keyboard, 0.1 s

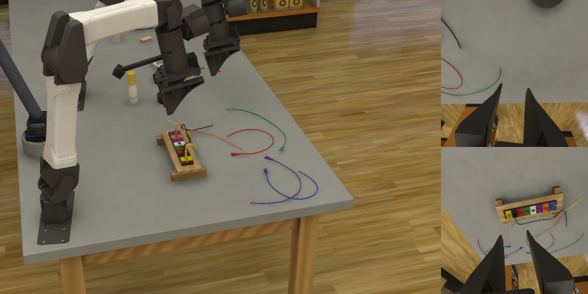R -126 778 1454, 17 98 5, -27 0 96, 40. L -22 848 1812, 24 97 -1, 2 0 100, 40. Camera 960, 0 52 85, 100 0 0

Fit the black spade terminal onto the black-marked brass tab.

L> a1
